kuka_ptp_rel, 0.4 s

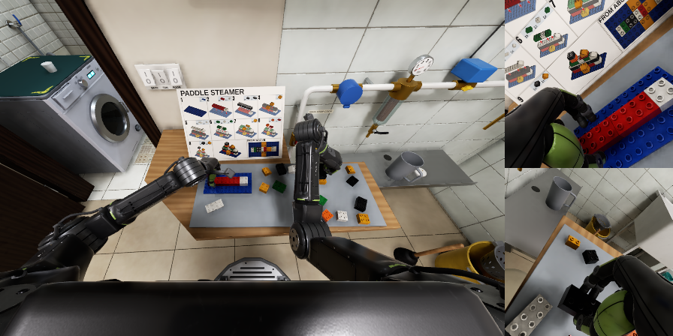R joints 28 -13 2 94 -56 -115 71, 471 -266 83, 1 0 -100, -9 -100 0, 25, tips 16 26 124, 24 66 126, 7 67 125, -10 43 56, -22 42 51. L joints 32 39 -53 117 18 -81 56, 453 148 47, 0 1 -100, -100 4 0, 41, tips 15 -18 124, 24 -75 126, 6 -74 125, -10 -41 64, -22 -40 58. Torso joints 429. Base. Head 0 54. Camera 96 1 609, 59 0 -81, 0 -100 0

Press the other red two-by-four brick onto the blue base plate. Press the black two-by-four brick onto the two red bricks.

R: GRIP(10.8)
L: PTP_REL {A1 0.01, A2 0.74, A3 0.17, A4 0.58, A5 0.46, A6 0.80, A7 -0.72}
L: SET_ring({ring_x 0.0, ring_y 1.0, ring_z 2.1})
L: SET_little({little_x 0.5, little_y 1.2, little_z 1.9})
